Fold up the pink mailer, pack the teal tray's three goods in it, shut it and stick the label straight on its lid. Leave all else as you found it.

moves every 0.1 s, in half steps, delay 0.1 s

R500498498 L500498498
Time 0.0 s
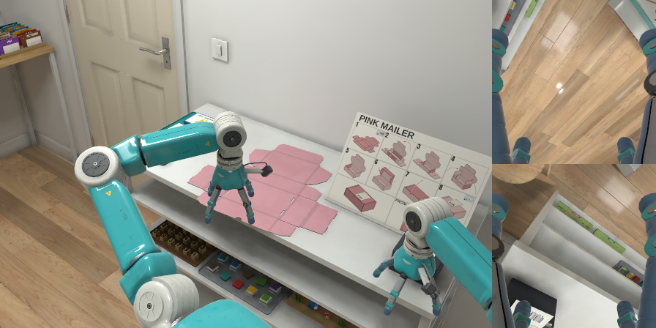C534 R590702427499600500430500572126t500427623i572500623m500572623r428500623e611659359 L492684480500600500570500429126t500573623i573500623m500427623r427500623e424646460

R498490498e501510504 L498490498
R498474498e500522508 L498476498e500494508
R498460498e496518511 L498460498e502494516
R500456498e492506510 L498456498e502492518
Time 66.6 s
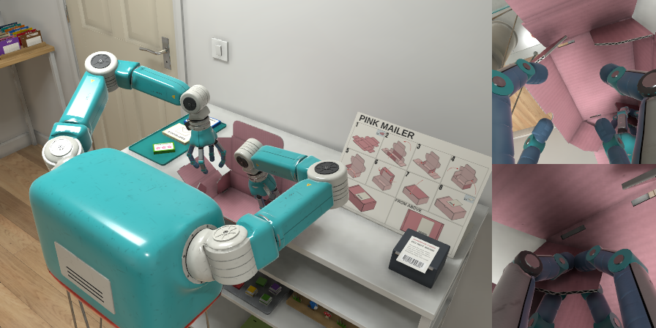C534 R522732537531595510413524543000t500492622i509500619m500506623r495500622e551666478 L472702555518598488525507597063t500538623i538500623m500462623r462500623e394640581

L427488529494548464500t500504500i505500500m500495500r495500500
L431500532498548464500t500504500
L436512533501546461500t500505500i505500500m500495500r495500500e390530476
L440522532503544460500
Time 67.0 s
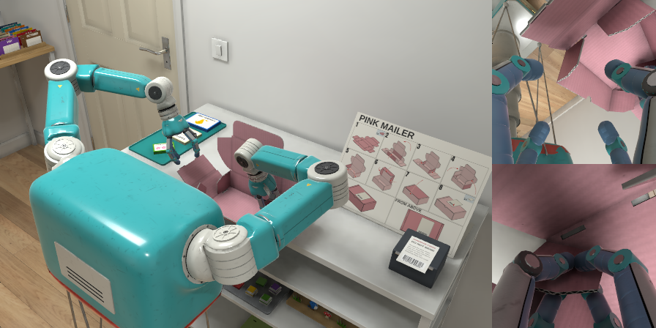C534 R522732537531595510413524543000t500492622i509500619m500506623r495500622e551666478 L456698561536590475560499580072t500543623i543500623m500457623r457500623e364647581

L445536531505542458500t500505500i505500500m500495500r495500500
L449552530506542455500
L455562529508540455500t500505500i506500500m500494500r494500500
L459566528511538457500t500503500i503500500m500497500r497500500
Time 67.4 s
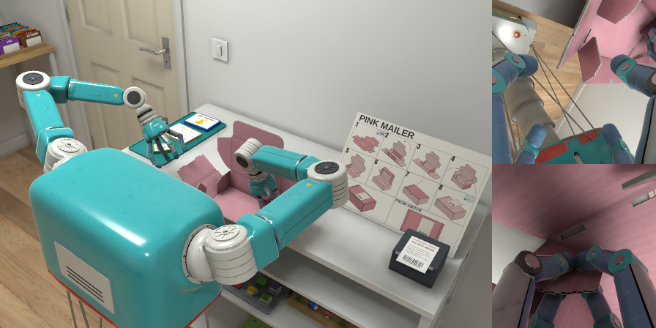C534 R522732537531595510413524543000t500492622i509500619m500506623r495500622e551666478 L443706567553576462578474557083t500548623i548500623m500452623r452500623e345654574

L461568527520536471500t500505500i505500500m500495500r495500500
L463564525529532491500
L476548514536522523500
L494530501541510546500
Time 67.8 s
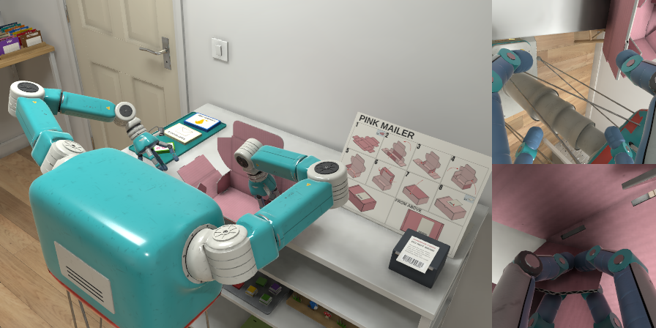C534 R522732537531595510413524543000t500492622i509500619m500506623r494500622e551666478 L435721572557570457582451530093t500553623i553500623m500447623r447500624e340659572

L523516484541502552500
L546510469535500545500e597498550
L558492464513500511500e569498532
L559470464486500473500
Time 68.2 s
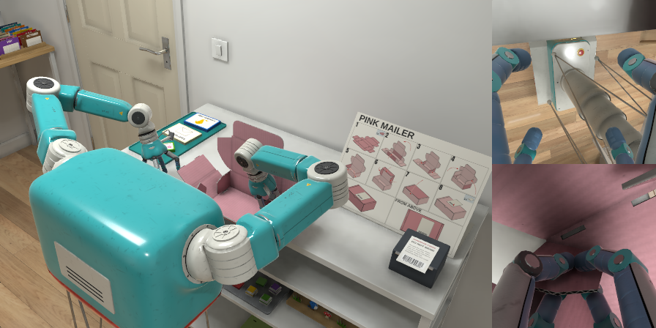C534 R522732537531595510413524543000t500492622i509500619m500506623r495500622e551666478 L438727570526594479596477515095t500554623i554500623m500446623r446500623e353659580

L557460462469500454500
L558462464466500448500
L557476462477502446500
L554494457492504446500
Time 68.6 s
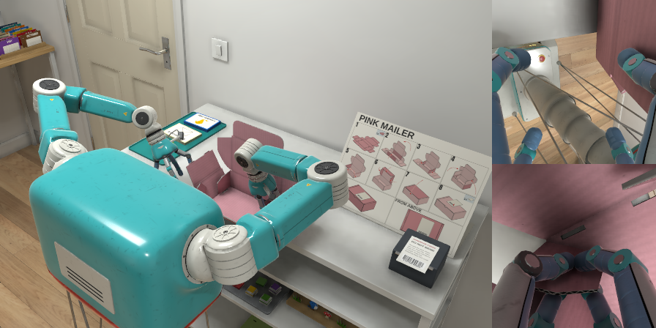C534 R522732537531595510413524543000t500492622i509500619m500506623r494500622e551666478 L451719560551578464586454521095t500554623i554500623m500446623r446500623e353662580

L551508454500504453500
L547516454505504460500
L544516459505502470500
L540514466501498479500
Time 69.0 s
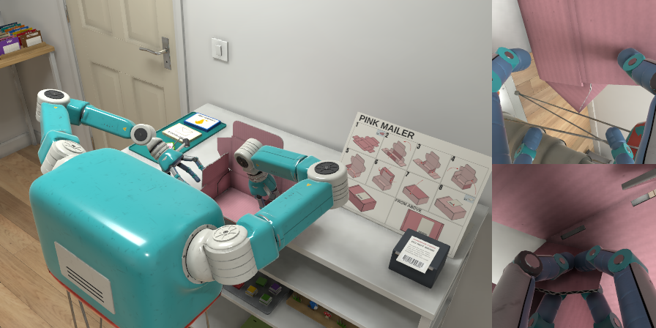C534 R522732537531595510413524543000t500492622i509500619m500506623r495500622e551666478 L463720551573555461565427518095t500554623i554500623m500446623r446500623e355671581

L530508477500494490500
L519502483498490500500
L516498488497488505500
L515500493497486505500
